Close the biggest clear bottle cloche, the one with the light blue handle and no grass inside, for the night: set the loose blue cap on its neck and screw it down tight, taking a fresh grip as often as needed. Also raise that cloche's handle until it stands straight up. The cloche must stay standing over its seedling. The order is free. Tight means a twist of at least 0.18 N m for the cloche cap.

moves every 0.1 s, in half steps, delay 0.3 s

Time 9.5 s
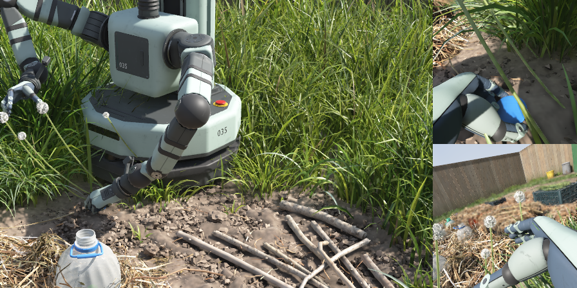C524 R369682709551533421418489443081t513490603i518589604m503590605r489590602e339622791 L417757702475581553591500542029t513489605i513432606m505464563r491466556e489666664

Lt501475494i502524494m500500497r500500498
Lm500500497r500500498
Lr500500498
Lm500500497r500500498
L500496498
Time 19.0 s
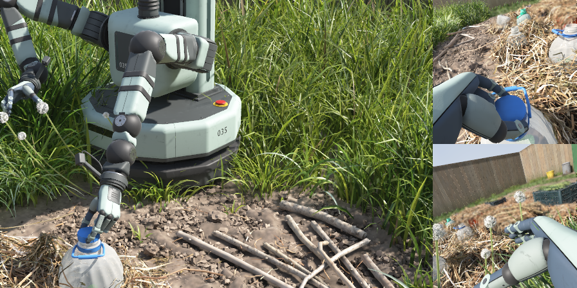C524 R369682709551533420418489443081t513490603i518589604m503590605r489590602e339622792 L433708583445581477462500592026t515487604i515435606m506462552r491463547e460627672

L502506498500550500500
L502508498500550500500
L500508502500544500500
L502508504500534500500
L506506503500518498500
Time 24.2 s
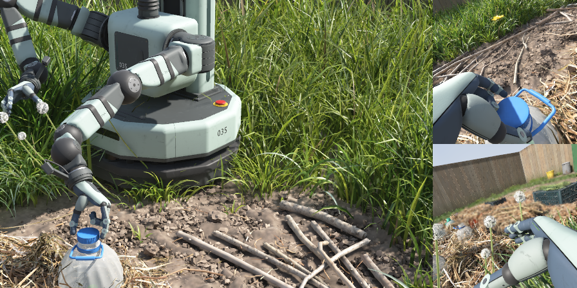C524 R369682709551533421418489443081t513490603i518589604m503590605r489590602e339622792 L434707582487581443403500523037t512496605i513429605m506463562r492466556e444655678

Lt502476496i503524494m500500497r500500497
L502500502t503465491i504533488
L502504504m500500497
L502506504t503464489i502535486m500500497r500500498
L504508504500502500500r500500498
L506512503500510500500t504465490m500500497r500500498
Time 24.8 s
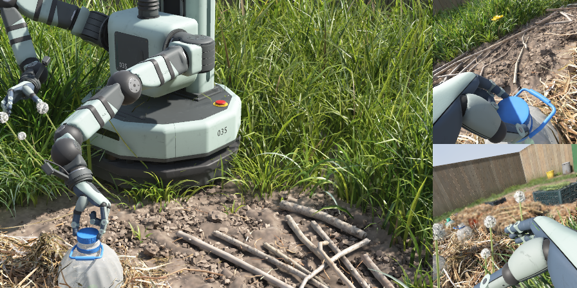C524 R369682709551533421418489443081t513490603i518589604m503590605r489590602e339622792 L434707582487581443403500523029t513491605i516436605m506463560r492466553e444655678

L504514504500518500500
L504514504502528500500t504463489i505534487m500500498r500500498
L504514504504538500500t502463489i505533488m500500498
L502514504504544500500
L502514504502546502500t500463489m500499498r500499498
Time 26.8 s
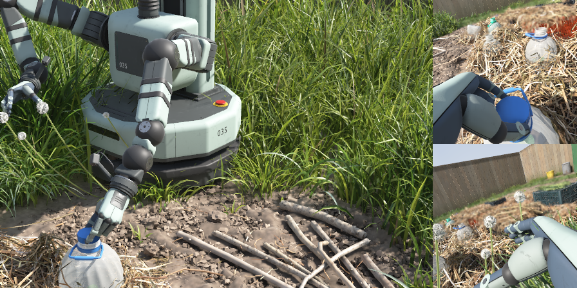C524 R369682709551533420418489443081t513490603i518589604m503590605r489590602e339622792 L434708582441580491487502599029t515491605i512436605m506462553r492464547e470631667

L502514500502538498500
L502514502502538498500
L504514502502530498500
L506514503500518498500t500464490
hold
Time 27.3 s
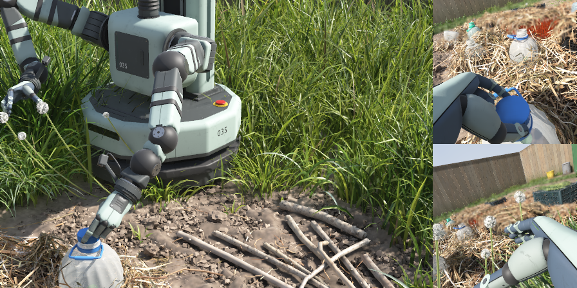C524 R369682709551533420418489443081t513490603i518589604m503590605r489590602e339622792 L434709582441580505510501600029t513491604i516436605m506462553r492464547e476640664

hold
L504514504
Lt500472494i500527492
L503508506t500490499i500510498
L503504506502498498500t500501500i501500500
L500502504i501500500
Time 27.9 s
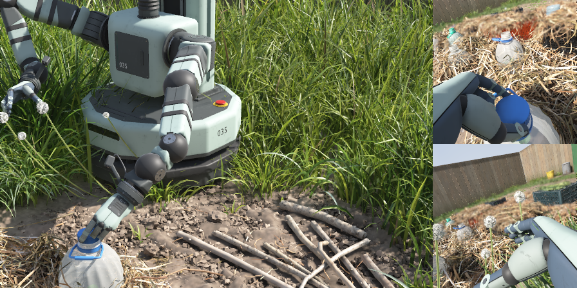C524 R369682709551533420418489443081t513490603i518589604m503590605r489590602e339622792 L434709582442580514524501597029t513490604i516436605m506462553r492464547e482650662

L498498504500498500500t499501500i500501500
L498494502500496500500t500501500i500501500
L498492500500492500500t500503500i500498500
L500492500498488500500t500506499i499494500m500501503r500501502
L500492502498484500500t500507500i498489500m500502506r500501504
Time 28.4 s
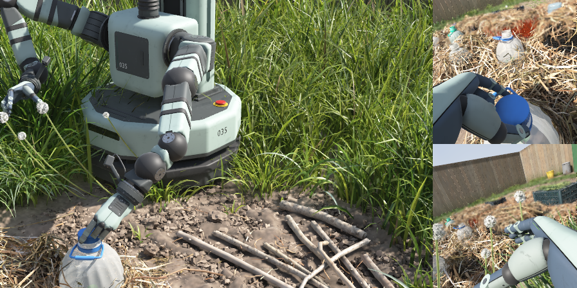C524 R369682709551533421418489443081t513490603i518589604m503590605r489590602e339622792 L434709583442581514523500597032t513492604i516433605m506462553r492464547e481647663

L500494502500478500500t500506500i498490500m500502506r500501504
L500498502500470500500t500503501i498495500m500500506r500501505
L500498504500458500500t500500501r500501505
L501498506500446500500t500499500i499500500m500499503
L501496506500442500500e439462531
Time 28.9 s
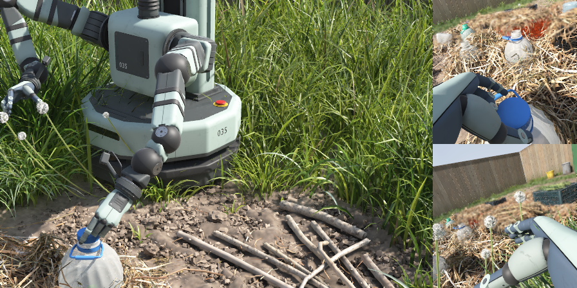C524 R369682709551533421418489443081t513490603i518589604m503590605r489590602e339622792 L434707582441581506510500600043t513500604i515423606m506464558r492465550e476638664

L498498504500442498500
L498498502500442498500
L498498504500442500500
L498500504500440500500
L498500502500440498500
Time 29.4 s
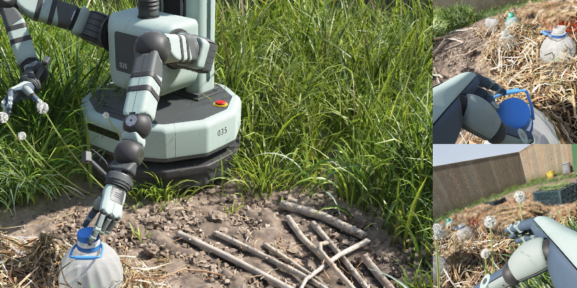C524 R369682709551533421418489443081t513490603i518589604m503590605r489590602e339622792 L434707583445581478463500593044t513500604i513422606m506463562r492466555e462626671

L498498502500442498500
L498498502500442500500
L500498502500444500500
L500498502500448498500
L500498502500460498500
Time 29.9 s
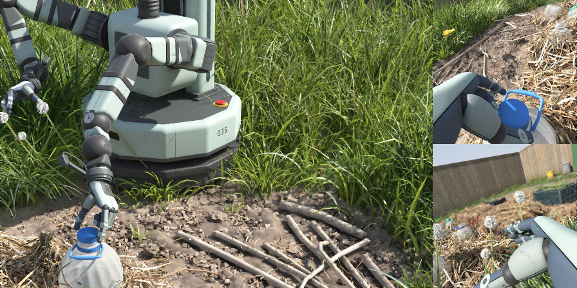C524 R369682709551533421418489443081t513490603i518589604m503590605r489590602e339622792 L434707583465581453420500560045t513500604i513422606m506463562r492466555e450632676

L496500504500472500500
L496498502500486500500
hold
hold
hold
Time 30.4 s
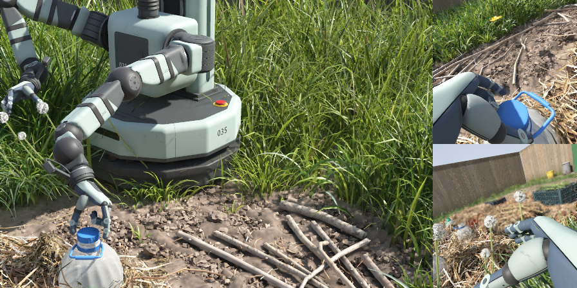C524 R369682709551533421418489443081t513490603i518589604m503590605r489590602e339622792 L435706582487581442403500522045t513500604i513422606m506463562r492466555e444655678

L500500502t500496500i500503500
L500502502500500502500t500493500i500506500
L500502502t500490500i500509500
Lt500489500i500510500
Lt500489500i500511500
Lt500495500i500511500
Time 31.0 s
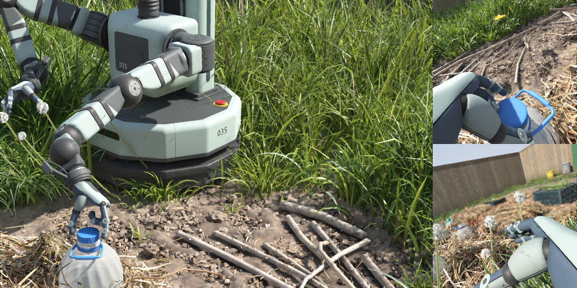C524 R369682709551533420418489443081t513490603i518589604m503590605r489590602e339622792 L434707583488581442402500521040t513497604i513425606m506463562r492466555e444658678

Lt501491499i501512498m500500499r500500499
L500500502t502477495i503524494m500500497r500500498
L502504504t503465490i504532489
L503506506m500500497r500500498
L505512506t503463488i503534487m500500497r500500498
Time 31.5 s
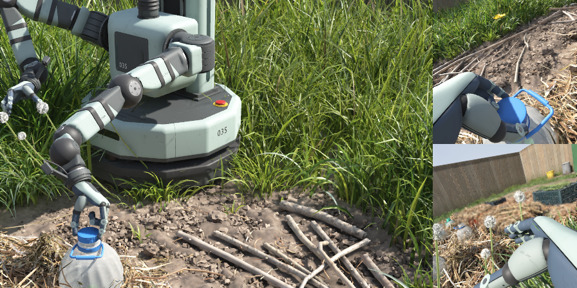C524 R369682709551533421418489443081t513490603i518589604m503590605r489590602e339622792 L434707583488581442402500521029t513490605i513434606m506463562r492466555e444658678

L505518506502504500500t502464488r500500498
L507522507502510500500m500500497r500500498
L509526507502516500500
L509524507504528500500t499464488m500500498r500500498
L509520505504540500500i506532488m500500498r500500498
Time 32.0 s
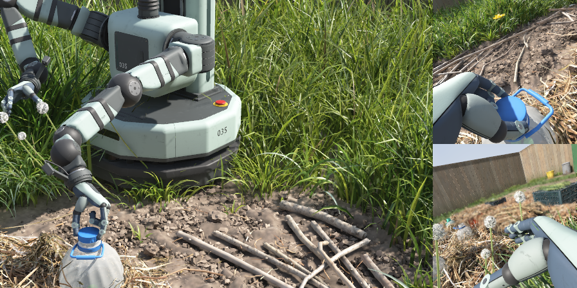C524 R369682709551533420418489443081t513490603i518589604m503590605r489590602e339622792 L434708583487580442402500522026t515488605i512435605m506463557r492466552e444657678

L506518503504546500500t495464489m500500498r500499498e529426487
L506518503504548500500
L508520503504548500500t494464488m500499499r500499499
L508520503504550500500
L508518503504550500500
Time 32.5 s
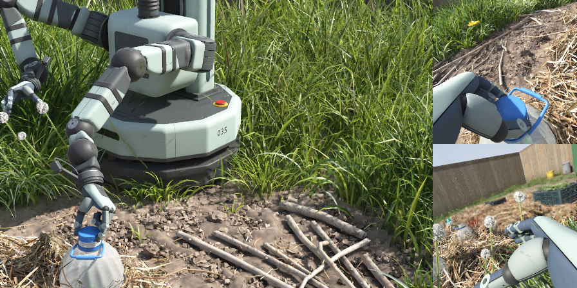C524 R369682709551533420418489443081t513490603i518589604m503590605r489590602e339622792 L434709583471580447413501549026t519489604i512437604m506463554r492466549e448638676

L510518501504548500500t493464488r500499499
L510520501504546500500
L512520501504544500500t492463488i505532488
L512520501502542498500
L512518499502540498500
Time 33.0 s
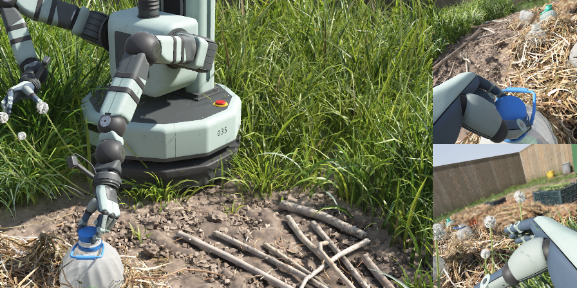C524 R369682709551533420418489443081t513490603i518589604m503590605r489590602e339622791 L434709583451580465443501582027t518489604i512437604m506462553r492465548e458628672

L508514499502538498500t496464488i498531488
L510516499502534498500
L508516499500532498500t499464489i496530489
L508516499500532498500
L508516499500532500500t500464489
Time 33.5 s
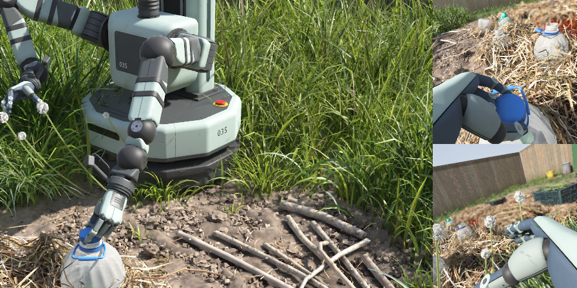C524 R369682709551533420418489443081t513490603i518589604m503590605r489590602e339622791 L434710583442580487478500597026t512489604i521437605m506462553r492464547e468630668

L512520501502530498500t503464488i504533488
L512520501502530498500
L510518501502530498500
L510518501504524498500t498464488i502530488
L512518503504518498500
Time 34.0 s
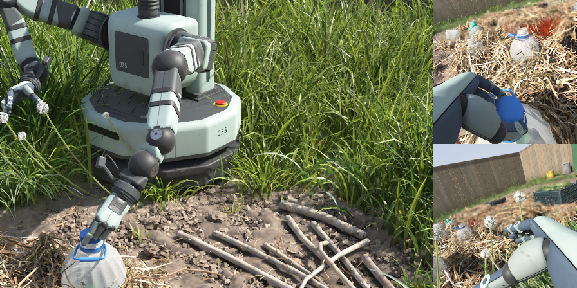C524 R369682709551533420418489443081t513490603i518589604m503590605r489590602e339622792 L433710583440580503507501600026t514488604i513437605m506462553r492464547e475638664

L514516502502510498500t501464489i501530488
L500502500500496500500
hold
hold
hold
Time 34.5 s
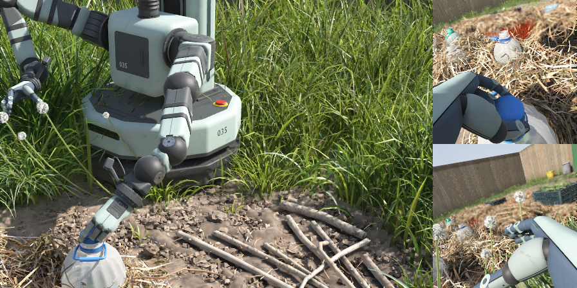C524 R369682709551533420418489443081t513490603i518589604m503590605r489590602e339622792 L433710582443581514525501597024t516488604i518440605m506462552r492464547e482651662

L508504501502500500500
L506504501t500475494i502522493
L502502502504498498500t500492499i500507499
L498500502t500501500i500499500
L500498502504498498500
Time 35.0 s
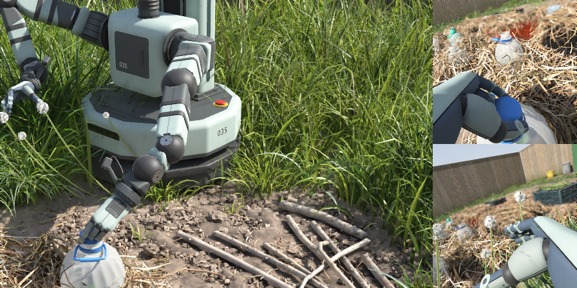C524 R369682709551533421418489443081t513490603i518589604m503590605r489590602e339622792 L432710582442580513523502597024t515487604i514440605m506462553r492464547e481649662

L502496502502498498500t501500500
L504494502500496500500t501500500i500499500
L504494502500492500500t501502500i500497500
L506492499500486500500t500505499i500492500m500501503r500501503
L508490501500480500500t499507500i499488500m500500505r500501504
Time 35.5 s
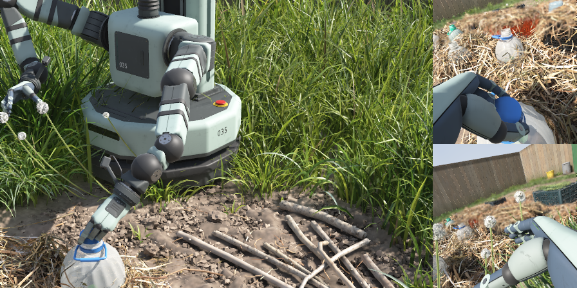C524 R369682709551533421418489443081t513490603i518589604m503590605r489590602e339622792 L432710582443581514522499598027t514490604i514438605m506462553r492464547e480648663

L508490501500472500500t498508500i499488500m500500505r500501504
L508490503500464500500t498506500i499491500m500500505r500501505
L507492505500462500500i499496500m500501504r500501504
L505494506500462500500m500501504r500501503
L502498504500466498500
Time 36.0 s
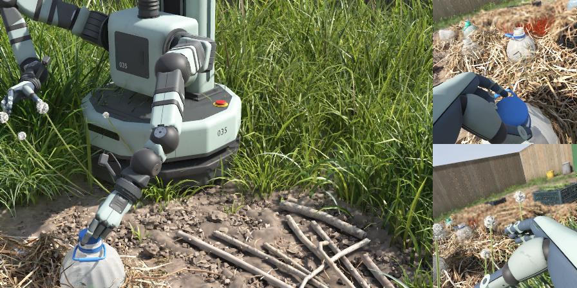C524 R369682709551533420418489443081t513490603i518589604m503590605r489590602e339622792 L434708582441581505506499600040t514497604i514426605m506462557r492465551e476637664

L500498504500472498500r500500501
L500498502500478500500
L500498502500486500500
L500500502500494500500
hold
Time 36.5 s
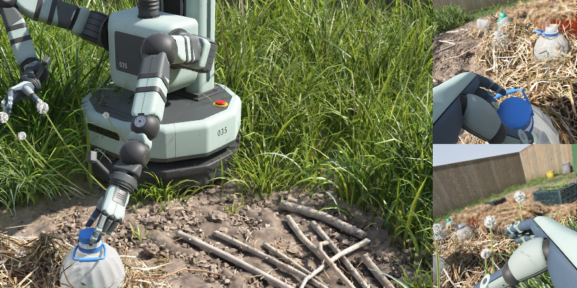C524 R369682709551533421418489443081t513490603i518589604m503590605r489590602e339622792 L435707583443581486474499597045t513500604i513421605m506463562r492466555e467627669

hold
L500498500
hold
L500498500
L498498500
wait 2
L500500500t500498500
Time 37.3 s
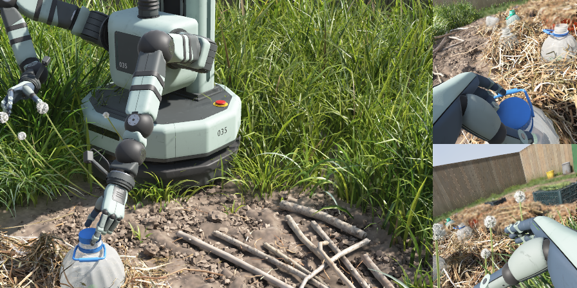C524 R369682709551533421418489443081t513490603i518589604m503590605r489590602e339622792 L435707583444581482468499595045t513500604i513421605m506463562r492466555e466626670

L498502500498500500500t500495500i500504500
L496504500t500492500i500507500
Lt500490500i500510500
L498500500t500489500i500510500
Lt500489500i500511500
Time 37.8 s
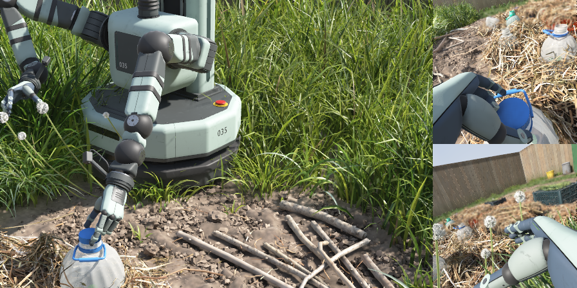C524 R369682709551533421418489443081t513490603i518589604m503590605r489590602e339622792 L435707582444581481468499595041t513497604i513424605m506463562r492466555e466626669

Lt500501500i500502500
Lt500489499i501513498m500500499r500500499
L500500502t502475495i503525494m500500497r500500497
L502502502t503464490i504533489
L502506502m500500497
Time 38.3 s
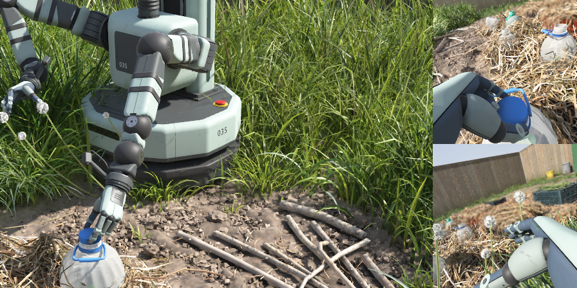C524 R369682709551533421418489443081t513490603i518589604m503590605r489590602e339622792 L434708582444581481468499595030t513491604i512432606m506463562r492466555e465627669

L504510504t503463489i506535488m500500497r500500498
L505514506500502498500r500500498
L507518505500506498500t502464488m500500497r500500498
L507522505502510500500
L506522503502514500500m500500498r500500498
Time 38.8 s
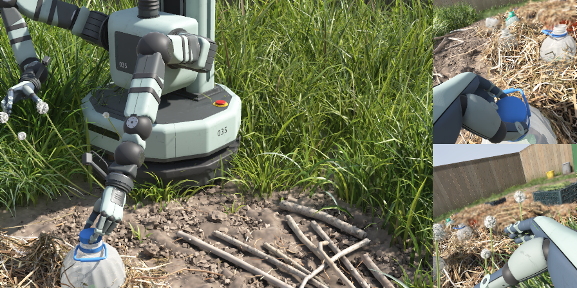C524 R369682709551533420418489443081t513490603i518589604m503590605r489590602e339622792 L434708583444580481468500595027t514488604i511434605m506463558r492466552e465627669

L506520503504520498500t499465489m500500498
L506518503504522498500
L506518501504522498500t496465489m500499498r500499498
L506516501502518498500
L506516503502514498500t493465489
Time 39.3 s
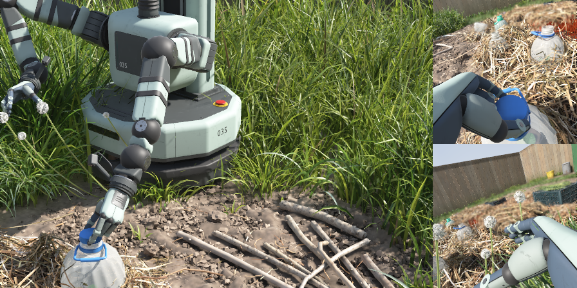C524 R369682709551533420418489443081t513490603i518589604m503590605r489590602e339622791 L435709583442580488481501598026t518488604i511434605m506463554r492466549e468630668

hold
Lt492465488r500499499
hold
hold
Lt491465488i506535487r500499500
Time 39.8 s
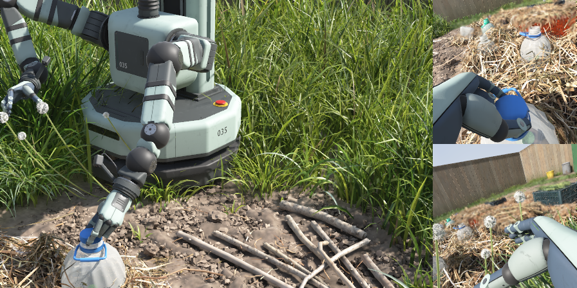C524 R369682709551533420418489443081t513490603i518589604m503590605r489590602e339622791 L435709583441581494492502600026t519488604i511435605m506462553r492465547e471633666

L506514503504498500500
L504514504504490500500
L502512504502486498500
L500508502502488498500
L500504502502492498500t496481496i502519496
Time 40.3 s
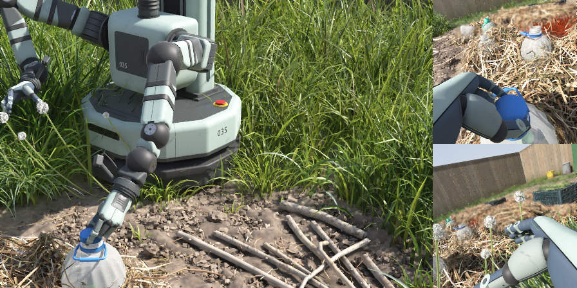C524 R369682709551533420418489443081t513490603i518589604m503590605r489590602e339622791 L435709583441580494490501600027t517488604i513435605m506462553r492464547e471632666

L500502502500496498500t502500500i499500500
L500500500t502500500i499500500
L500498500500500500500t502500500i499500500
L500494500500498500500t501500500i501500500
L500492500t501500500i501499500
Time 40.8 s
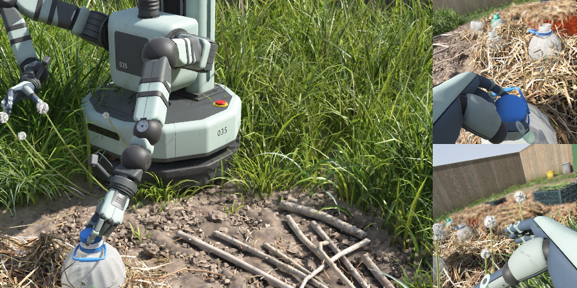C524 R369682709551533421418489443081t513490603i518589604m503590605r489590602e339622791 L434709583442581489482500598029t516489604i514433605m506462553r492464547e469630667

L502490500498498500500t500504500i500496500
L508486501t498508500i499492500m500501504r500501504
L512482501505496506500t497509500i499490500m500502506
L516484498512492515500t497508500i499491500m500501506r500501504
L518488498517486524500m500500505r500501504
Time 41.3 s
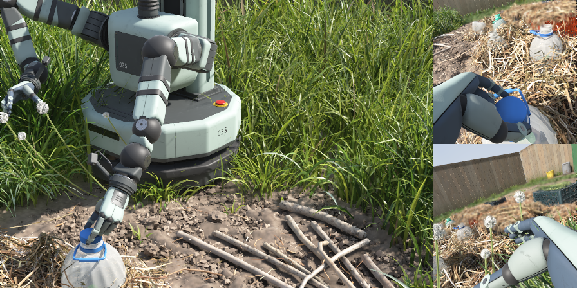C524 R369682709551533421418489443081t513490603i518589604m503590605r489590602e339622792 L435708583443581488480500598033t517492604i514430605m506462553r492464547e469629668

L520492498521482530500t499502500i500499500m500499504r500501504
L522492496524480534500t499500500r500501504
L522494496526480533500
L522496496526480535500
L522500496524480536500
